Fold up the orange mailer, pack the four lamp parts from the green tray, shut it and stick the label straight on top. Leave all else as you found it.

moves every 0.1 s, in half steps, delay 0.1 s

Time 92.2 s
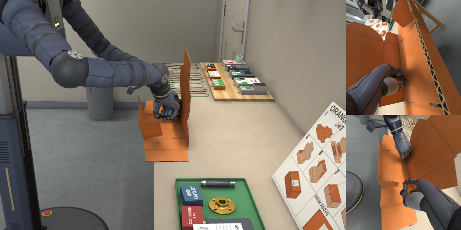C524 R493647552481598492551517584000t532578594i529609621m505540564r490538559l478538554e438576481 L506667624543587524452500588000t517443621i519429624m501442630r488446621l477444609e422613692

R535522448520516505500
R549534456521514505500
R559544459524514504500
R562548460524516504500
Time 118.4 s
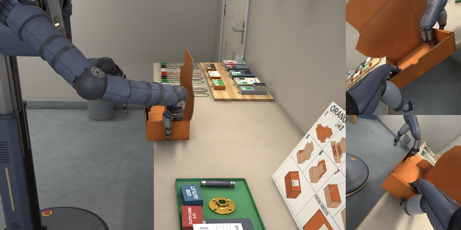C524 R502666571502600497486503599003t518550619i521568624m504568623r488568621l472570610e448593506 L469659618510599501401510490077t515499624i521406625m504407625r488408622l473406608e382628670

L528498522499508497500
L546490545499512497500i500502500
L549480561501514498500
L539472566501514498500i500501500
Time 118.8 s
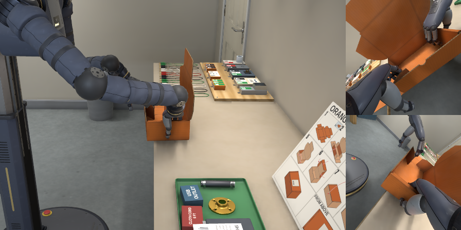C524 R502666571502600497486503599003t518550619i521568624m504568623r488568621l472570610e448593506 L475657624512599500401512496077t515499624i521408625m504407625r488408622l473407608e385627675

L518472565499512496500
L499472563498508493500
L479472567499504489500e457460576
L465472571500500487500e440450577
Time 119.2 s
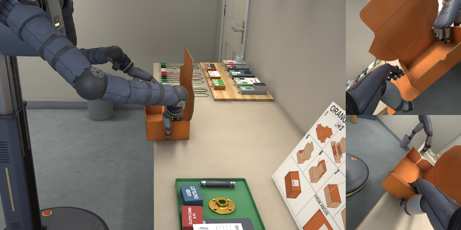C524 R502666571502600497486503599003t518550619i521568624m504568623r488568621l472570610e448593506 L475649640518598499402518504076t515499624i521408625m504407625r488408622l473407608e383619694

L467478560499500489500
L476484545500500494500
L492492523
L504500508500500500500
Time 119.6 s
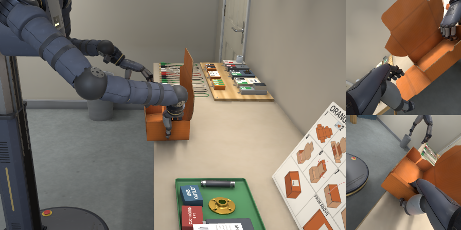C524 R502666571502600497486503599003t518550619i521568624m504568623r488568621l472570610e448593506 L469645650524597499403524504076t515499624i521408625m504407625r488408622l473407608e373611704

hold
hold
hold
Le484514478
Le471526456
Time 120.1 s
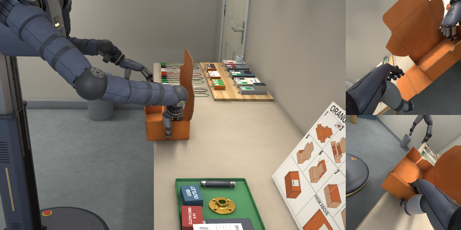C524 R502666571502600497486503599003t518550619i521568624m504568623r488568621l472570610e448593506 L469645650524597499403524504076t515499624i521408625m504407625r488408622l473407608e372612703

Le468528447
Le468526445
Le477518456
hold
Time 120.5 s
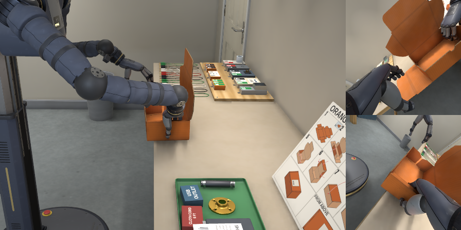C524 R502666571502600497486503599003t518550619i521568624m504568623r488568621l472570610e448593506 L469645650524597498403524504076t515499624i521408625m504407625r488408622l473407608e367616694

hold
hold
L489520513499498485500t500497500i500502500m500501500r500502500l500501500
L474538527498498470500t500491501i500505501m500503501
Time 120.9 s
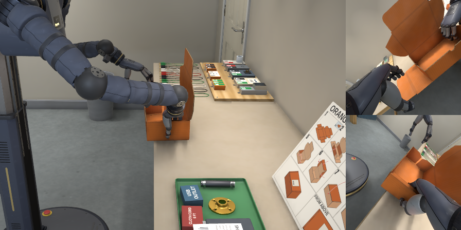C524 R502666571502600497486503599003t518550619i521568624m504568623r488568621l472570610e448593506 L469645650524597499403524504076t515499624i521408625m504407625r488408622l473407608e365617692

L462546531500500464500t500497500i500502500m500502500
L464546532500500462500t500501500i500499500m500501500l499497499
L468548531498500461500
L471548528498502463500i500499500
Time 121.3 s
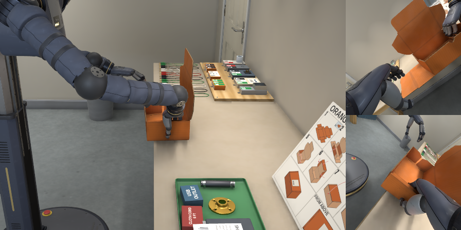C524 R502666571502600497486504599003t518550619i521568624m504568623r488568621l472570610e448593506 L462653656548588498412548503070t515495625i521411626m504409625r488409622l474411609e343610682

L474550525500502464500
L482554521500500464500
L490562516498500468500
L499570510496500473500e543534468
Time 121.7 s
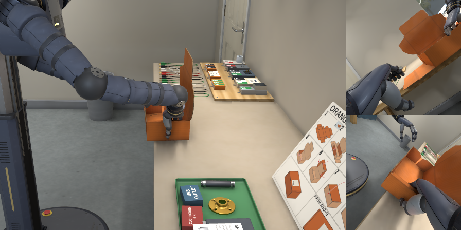C524 R502666571502600497486503599003t518550619i521568624m504568623r488568621l472570610e448593506 L456663662570572498429570503072t515497625i521410626m504409625r488409622l473409609e336611656

L508584507498500476500e558542505
L517594506499500478500e577548510
L521580501500500483500
L518558498499500489500
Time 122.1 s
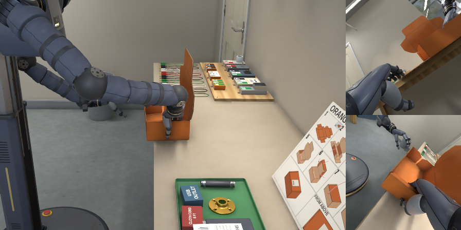C524 R502666571502600497486504599003t518550619i521568624m504568623r488568621l472570610e448593506 L457681664584555497445584502072t515497625i521410626m504409625r488409622l473409609e353622652

L510534497
hold
hold
hold
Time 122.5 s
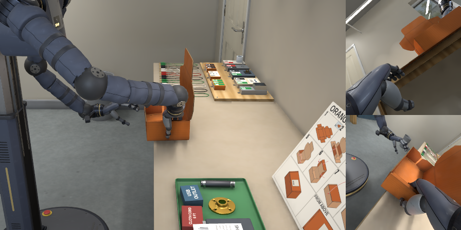C524 R502666571502600497486503599003t518550619i521568624m504568623r488568621l472570610e448593506 L458686663586552497449586502072t515497625i521410626m504409625r488409622l473409609e357624652

hold
hold
L504502499500500500500
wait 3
L531508502
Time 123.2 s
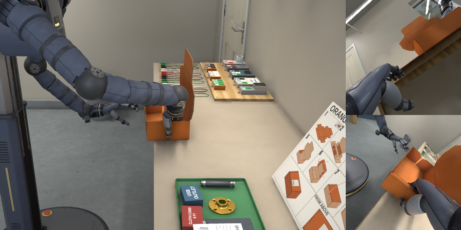C524 R502666571502600497486503599003t518550619i521568624m504568623r488568621l472570610e448593506 L458686663586551497449586502072t515497625i521410626m504409625r488409622l473409609e357624652

L558514503
L570516505
L564514505
L547502505501500504500
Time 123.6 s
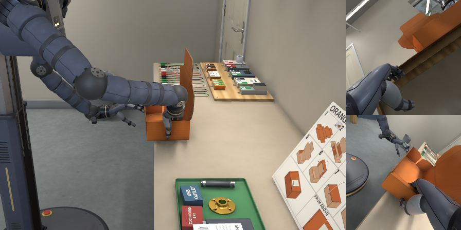C524 R502666571502600497486503599003t518550619i521568624m504568623r488568621l472570610e448593506 L469688664586551497449586502072t515497625i521410626m504409625r488409622l473409609e367628654

L528488505500500506500
L512464508501500509500
L504444508502500513500
L499430502500500523500
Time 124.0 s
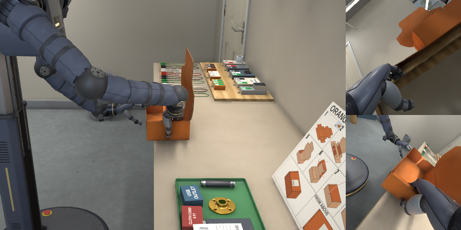C524 R502666571502600497486503599003t518550619i521568624m504568623r488567621l472570610e448593506 L473685665584554497446584502072t515497625i521410626m504410625r488409622l473409609e365627655

L499424496500500532500
L498426487500500536500
L501432479502500537500
L504438470502496537500m500499501
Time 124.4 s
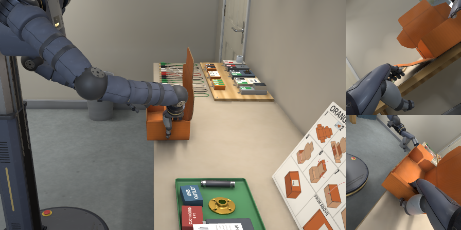C524 R502666571502600497486503599003t518550619i521569624m504568623r488567621l472570610e448593506 L471670664570571497429570503072t515497625i521410626m504410625r488409622l473409609e350620662

L505442461501494534500
Rr500496499 L505450449501492528500
L508456441501492522500e516512491
L511464438500492513500e519516477
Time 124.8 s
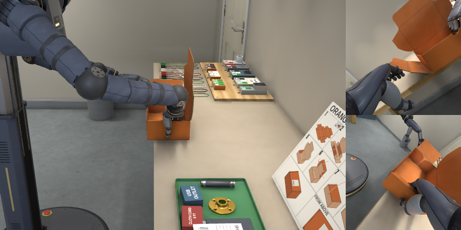C524 R502666571502600497486503599003t518550619i521569624m504568623r488567621l472570610e448594506 L470656654549587500413549499071t515497625i521412626m504409626r488409622l473409609e348618671

L513472439500492506500i500497500m500500499e520518473
L513480443499490502500i500497499e518518466
L513488445500490500500e516514459
L516490446500490500500i501497499e515514450
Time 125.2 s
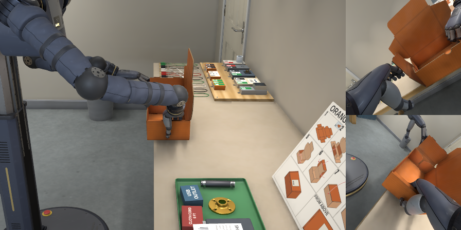C524 R502666571502600497486503599003t518551619i521569624m504568623r488567621l472570610e448594506 L471650642546589503412546493072t515497625i520410625m504409625r488409622l473409609e352621663

L519492450501488498500e518514447
L530494455501486498500e531518453
L539498461500486500500e544520464
L541500467i502499501e551520492
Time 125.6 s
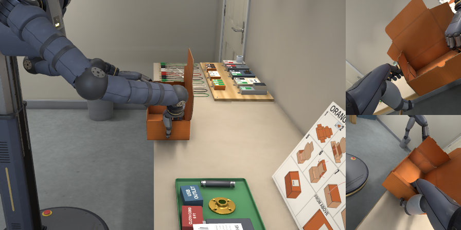C524 R502666571502600497486503599003t518551619i521569624m504568623r488567621l472570610e448594506 L475648632547588508413547484073t515497625i519409625m504409625r488409622l473409609e358625653

L537504473499502502500e547516516
L524508485i503500501e531510519
Li503501500
Li503501500
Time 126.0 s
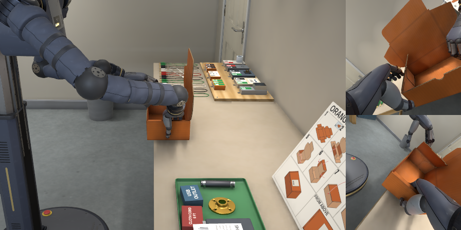C524 R502666571502600497486503599003t518551619i521569624m504568623r488567621l472570610e448594506 L480647628547588509414547482073t515497625i520408625m504409625r488409622l473409608e365627655

hold
L508508496501504503500i502502500
L520512492501514503500e527504543
L530520487500526506500e552506577
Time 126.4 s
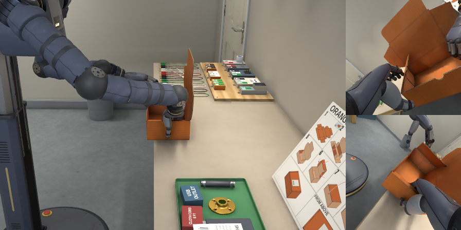C524 R502666571502600497486503599003t518551619i521569624m504568623r488567621l472570610e448594506 L480648627547588508413547484073t515497625i521409625m504409625r488409622l473409608e367627659

L525528489501526511500i502502501e549502572
L514528490500522513500
L509518492502520520500
L508504501504522527500i500502500
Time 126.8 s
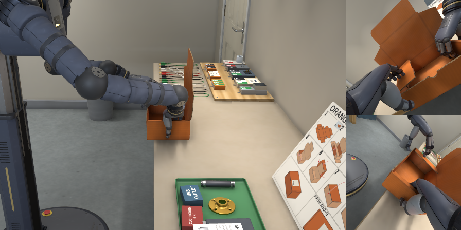C524 R502666571502600497486503599003t518551619i521569624m504568623r488567621l472570610e448593506 L483652625543590501410543498073t515497625i522409626m504409625r488409622l473409608e374627669

L511496506504522531500
L510494508505522534500m500502501
L511494506505520535500i499499500
L513494506505520535500
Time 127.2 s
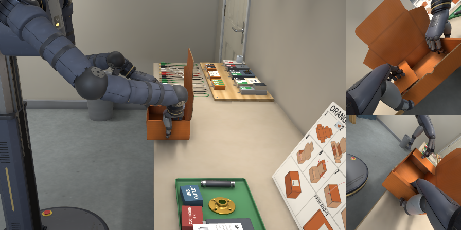C524 R502666571502600497486503599003t518551619i521569624m504568623r488567621l472570610e448593506 L483650626521598499403520516072t515497625i522411626m504409625r488409622l473409608e391625680

L513494506505520534500m501501501
L515494505504522531500
L514498507503528522500
L514502509504534514500
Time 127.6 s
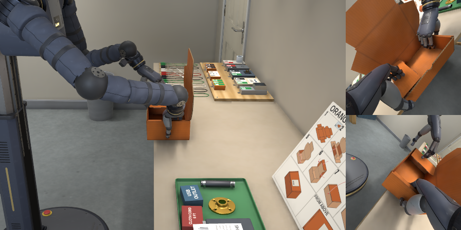C524 R502666571502600497486503599003t518551619i521569624m504568623r488567621l472570610e448593506 L484648627500600501404500529071t515497625i522410626m504411626r488409622l473409608e402623683

L514504509504536508500
L516504510502536505500m500498500
L516504508502538507500m500497500
L516504508504538508500m500496500
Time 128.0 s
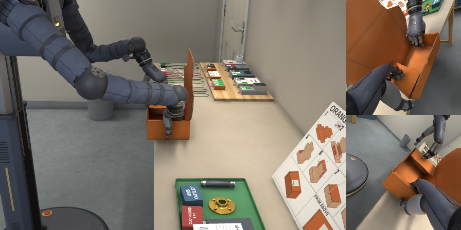C524 R502666571502600497486503599003t518551619i521569624m504568623r488567621l472570610e448593506 L485648629495600505416493553070t515497625i522410626m504412626r488409622l473409608e410618690

L519504506504536506500
L519504506502536505500m500496500
L517504506501536504500m500496500
L517506506499536502500
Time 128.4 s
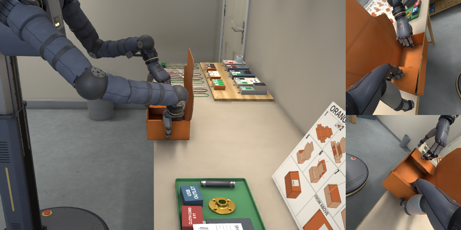C524 R502666571502600497486503599003t518551619i521569624m504568623r488567621l472570610e448593506 L488648631493599510437488577072t515497625i522410626m504410625r488409622l473409608e419613694

L520508505497536501500
L518508504496538501500m499497501
L518508504496538501500
L518508502496536499500
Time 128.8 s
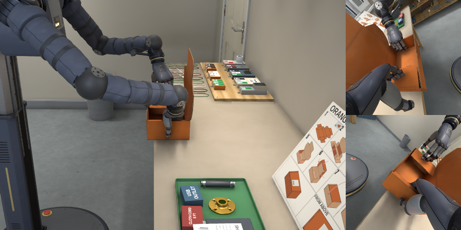C524 R502666571502600497486503599003t518551619i521569624m504568623r488567621l472570610e448593506 L490648632495599510458489590072t515497625i522410626m504409625r488409622l473409608e422610695

L519508500496536499500m500499500
L519508500496538501500m499500500
L519508500496536501500m500501500
L517508500496532499500
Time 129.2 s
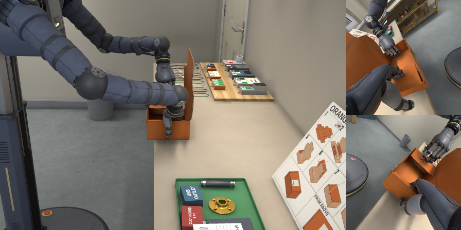C524 R502666571502600497486503599003t518551619i521569624m504568623r488567621l472570610e448593506 L493649633499600507484493598073t515497625i522410626m504408625r488409622l473409608e428607694

L513506498498520499500
hold
hold
hold
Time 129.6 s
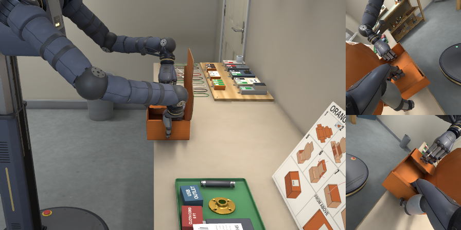C524 R502666571502600497486503599003t518551619i521569624m504568623r488567621l472570610e448593506 L495649633501600505500495600072t515497625i522410626m504409625r488409622l473409608e431606693

L504514501t500492500i499507500m500508500r500508500l500509501
L504524501t500489500i499510500m500512500r500512500l500512501
L505530504t500489500i500510500m500512500r500512500l500511500
L505530504t500490500i500510500m501512500r500505500l499502499
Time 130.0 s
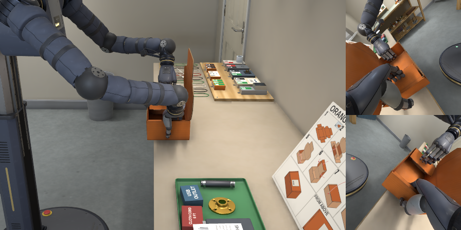C524 R502666571502600497486503599003t518551619i521569624m504568623r488567621l472570610e448593506 L495651633500600505499495600061t515490625i521416626m503414626r488416622l473417610e431607692

L506528508t500491499i500505499m501504499r500502500l499500500
L505528510t501485498i500508499m500505499r500502500l500501500
L504528512t500495499i500503499m500501499l500502500
L505528510i500504500m500503500r500506500l500505500
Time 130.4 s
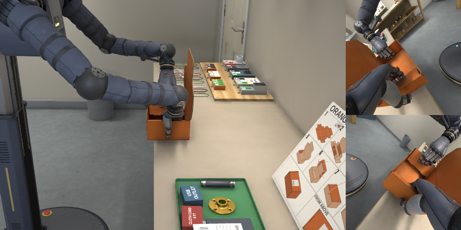C524 R502666571502600497486503599003t518551619i521569624m504568623r488567621l472570610e448593506 L495656633500600505500495600041t516477624i521423625m504421625r488422622l472421609e430608692

L505528510t499507501i500501500m500503500r500502500l500501500
L504528512i500502501
L506528515l500499500
L506524513m500502500
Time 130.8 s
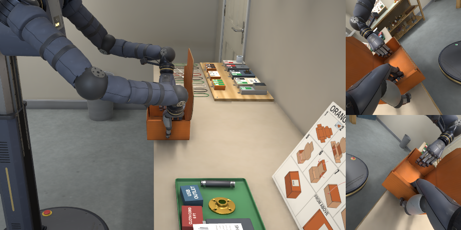C524 R502666571502600497486503599003t518551619i521569624m504568623r488567621l472570610e448593506 L495661635500600505499495600040t515479624i521424625m504424625r488426622l473423609e429609691

L505520510502498501500i500504499
L505516510i500506499r499501500
Lm500504500
Li500506500m500504501
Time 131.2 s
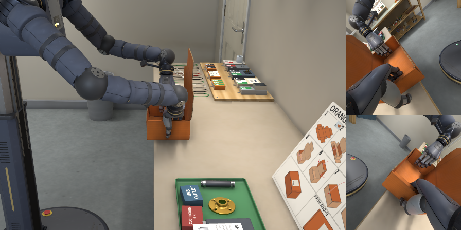C524 R502666571502600497486503599003t518551619i521569624m504568623r488567621l472570610e448594506 L495662635501600504499496600043t515481624i521423625m504423625r487425622l473423609e428609691

Lt500496500i500502500m500501501l500504500
Lt500495500i500501500m500499500r501500500l500505500
Li500501500l500505500
Lt500496500i500501500r500501500l500505500
Lt500497500i500501500r500501500l500505500
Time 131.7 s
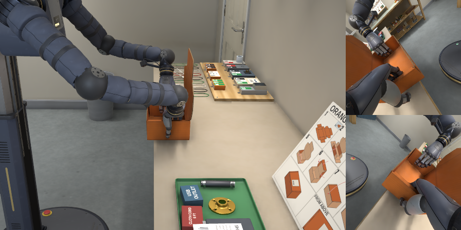C524 R502666571502600497486503599003t518551619i521569624m504568623r488567621l472570610e448594506 L495663635501600504499496600040t515476624i521421626m504421625r488423622l472428609e428609691

Lt500497500i500501500m500501500l501500500
Lt500497500i500501500l500499500
Lt500497500i500501500m500501500
Lt500497500i500501500m500501500r500501500
Lt500497500i500501500m500501500r500501500
Lt500497500m500501500
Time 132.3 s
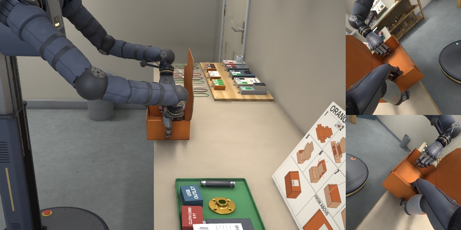C524 R502666571502600497486503599003t518551619i521569624m504568623r488567621l472570610e448594506 L495663636501600504499496600035t515470624i521419626m504420625r488422622l472428609e428609691

Li500501500m500501500r500501500
Lt500498500i500501500m500501500
Lt499498500i500501500m500501500r500501500
Lt499497500i499500500m500501500
Lm500501500r500501500
Lt500497500m500501500
Lm500501500r500501500
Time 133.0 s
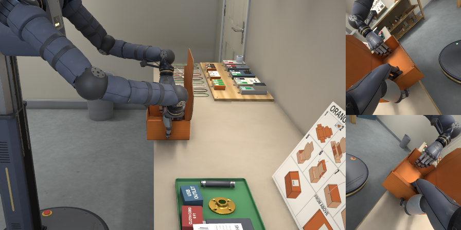C524 R502666571502600497486503599003t518551619i521569624m504568623r488567621l472570610e448594506 L495663636501600504499496600030t515464624i520418626m504419625r488422622l472427609e428609691

Lt500498500m500501500
Lt500497500i501500500m500501500r500501500
Lm500501500
Lt500497500m500501500
Lt500497500m500501500r500501500
Lm500501500
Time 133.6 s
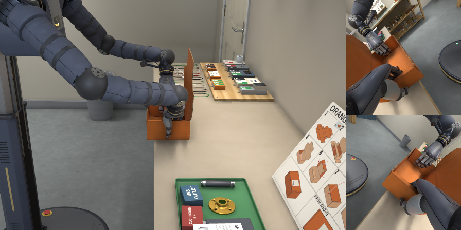C524 R502666571502600497486503599003t518551619i521569624m504568623r488567621l472570610e448594506 L495663636501600504499496600028t515461624i521418626m504419625r488421622l472427609e428609691

Lt500497500m500501500
Lt500498499i500502500r500501500l500495500
Lt502485493i499510499m500505499r500502500
Lt504471483i499519497m500510498r500505499
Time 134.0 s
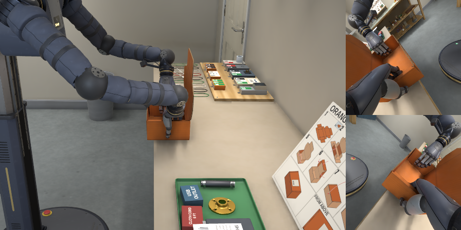C524 R502666571502600497486503599003t518551619i521569624m504568623r488567621l472570610e448594506 L495663636501600505499495600024t515458624i521418626m504419625r487421622l472425609e428609691

Lt506463476i499525495m501514497r500507499l500499500
Ll500501500
Lt505466478
Lt505467478i500522495r501506499l500502500
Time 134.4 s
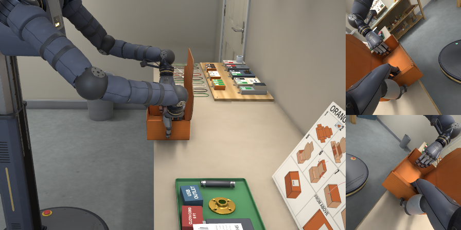C524 R502666571502600497486503599003t518551619i521569624m504568623r488567621l472570610e448593506 L495664637501600505499495600011t515451621i521425625m504425624r487426621l472423609e428609692

Lt505468479m500509498r500506499l500502500
Lt505472482i500516496m500507499r500504500l500502500
Ll500502500
Lt505471482i499517496r500504500l500502500
Lt505470481m500508498l500502500
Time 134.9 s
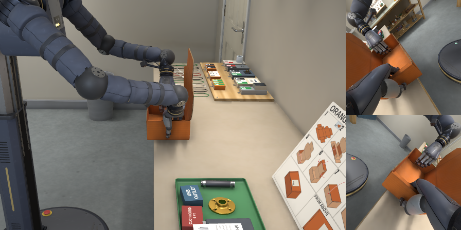C524 R502666571502600497486503599003t518551619i521569624m504568623r488567621l472570610e448593506 L495664638500600505499495600004t515448621i521429625m504429624r487429621l473427609e428609692

hold
Li499518495r501505499l500502500
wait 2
R503518497497500501500 L506504496
R509506499498500499500 L507504498r500505499l500499500
R519506500 L517504500
R532506500498502499500 L530504500
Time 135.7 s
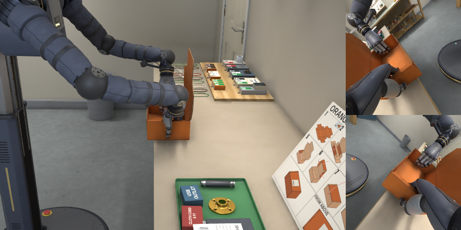C524 R503666571502600497486503599003t518551619i521569624m504568623r488567621l472570610e448593507 L495664638500600505499495600004t515447621i520429625m504429624r488429621l473428609e429609692

R535506502 L535504502
R535506503 L535504502
R529506502498500499500 L527504501
R521506501 L519504500t505471481l500501500
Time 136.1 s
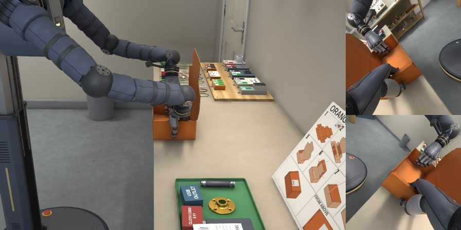C524 R509666572502600497486503599003t518551619i521569624m504568623r488567621l472570610e451593512 L502664638500600505499495600004t515447621i520429625m504429624r488429621l473428609e433607688

hold
R506506500 L507504498
hold
Lt505472482r500506498l500499500
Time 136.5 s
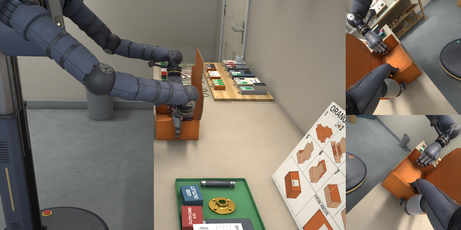C524 R511666572502600497486503599003t518551619i521569624m504568623r488567621l472570610e452593513 L503664638500600505499495600004t515447621i520429625m504429624r487430621l473428609e434607688

Rt502521488i499485496m500494499 Lt504478487i500514496m500506498r500504499
R505506504t500507497i500495499m500498500r500499500 L504502495t501492496i500505499m500502499r500501500l500499500
R504504508t500499500i500501500m500501500r500501500l500501500 L504502493t500501500i500499500m500499500r500499500
R503502510t500498500i500502500m500502500r500503500l500503500 L504500489500498500500t500502500i500498500m500498500r500498500l500498500
R502502511t500498499i500504500m500504500r500504500l500504500 L505500487t500502500i500496500m500496500r500496500l500497500
R502500513t500498499i500505500m500505500r500505500l500505500 L503498486t500502499i500495500m500495500r500495500l500495500
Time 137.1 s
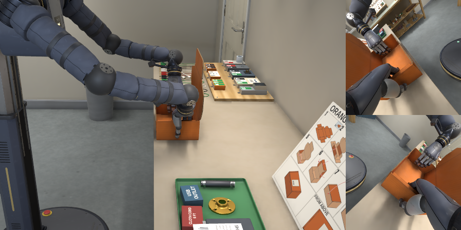C524 R511666572502600496486504599008t518547620i521570624m504569624r488568621l472571610e452593514 L503664637500600505499495600009t516451622i521428625m504428624r487429621l473427609e434607687

R502498513t498481503i500506501m500506501r500505500l500504500 L502498488t499520501i500492501m500492501r500492500l500493500
Rt497476503i500503501m500503501r500502500 L502498488t499527500i500495500m500495501r500496500l500496500
Rt496475503i500499501m500500501r500501500 L503498492t499527500i500499500m500499501r500500501l500501500
Rt498489501i500497500m500498501 L501498496t500512500i500504500m500504500r500504500l500504500
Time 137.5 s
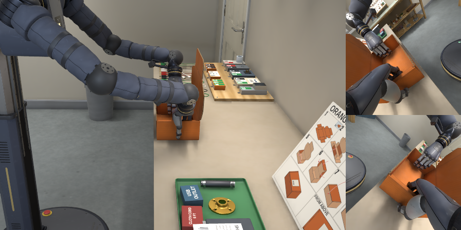C524 R511666574502600496486504599031t517530623i521576625m504575625r488574621l472576610e453593515 L504663635500600505498495600035t515470624i521420625m504420625r487421621l473420609e435607686

Rt499499501 Lt500501501i500505500m500506500r500505500
Rt500503500 Li500505500m500505500r500503500
hold
hold
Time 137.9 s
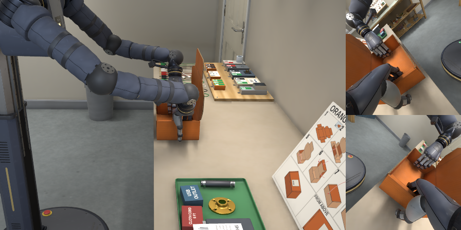C524 R511666574502600496486504599038t515520624i521574625m504573625r488574621l472576610e453593515 L504663634500600505498495600040t515480624i521425625m504426625r487426622l473424609e435607686

hold
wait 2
R497498501 L497500501
R494496500 L496498501
R494498500 L496498501
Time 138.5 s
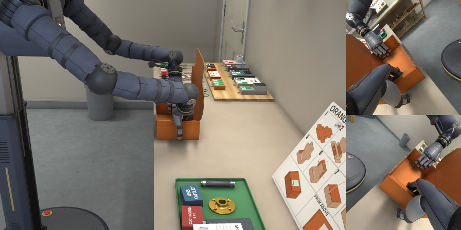C524 R511665574502600496486504599038t515521624i521574625m504573625r488574621l472576610e453593515 L504663634500600505498495600039t515480624i521426625m504426625r487426622l473424609e435607686

hold
R498500499
hold
hold
R496470499500502500500e503484480 L500470500
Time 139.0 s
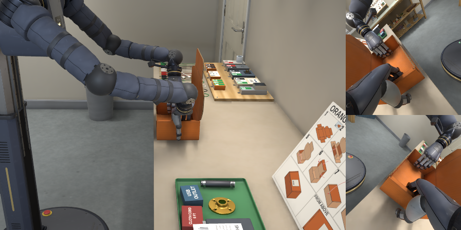C524 R510665574502600496486504599038t515521624i521574625m504573625r488574621l472576610e452593514 L503663635500600505498495600039t515480624i521426625m504426625r487426622l473424609e434608687

R494440500499504502500e502472465 L502440501
R492426499499506502500e502468463 L504428499
R489430501497506501500 L503434497
R492442504 L503450492
